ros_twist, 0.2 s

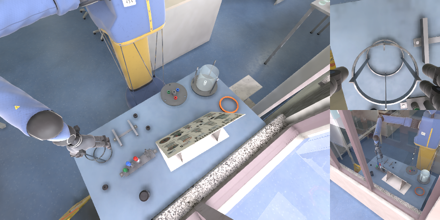R 636 -593 127, 0 0 -100, 18 98 0, 121, tips 0 -72 177, 15 71 178, -15 71 178. Base. Camera 962 -373 922, -35 24 -90, 55 83 0

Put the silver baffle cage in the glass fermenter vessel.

twist: {linear: {x: 0.000, y: -0.003, z: -0.006}, angular: {x: -0.01, y: -0.02, z: 0.00}}
gripper: {position: 0.110}
thumb: {thumb_x: 0.000, thumb_y: 0.048, thumb_z: 0.000}
index: {index_x: 0.000, index_y: -0.036, index_z: 0.000}
middle: {middle_x: 0.000, middle_y: -0.036, middle_z: 0.000}
cmd_vel: {linear: {x: 0.000, y: 0.000}, angular: {z: 0.00}}
